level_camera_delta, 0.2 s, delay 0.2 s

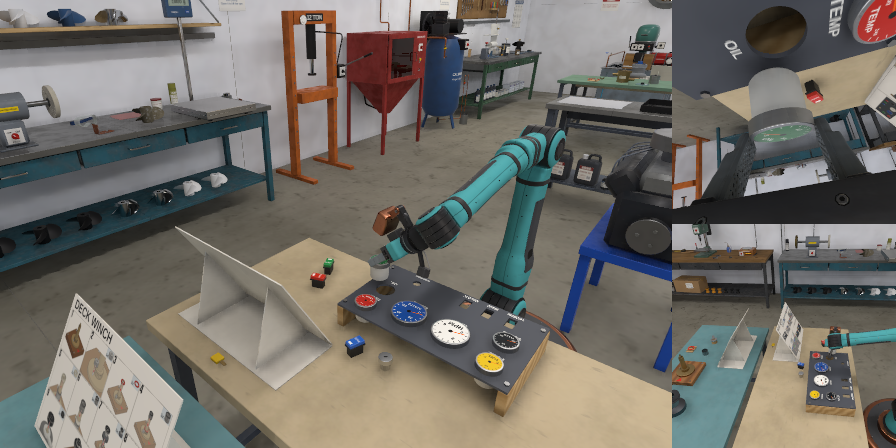R 116 610 1027, -54 67 52, -70 -1 -71, 58. Base. Camera 1603, -1 44 90, 100 1 0

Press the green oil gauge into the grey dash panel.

R515511463501542499490 B500500500
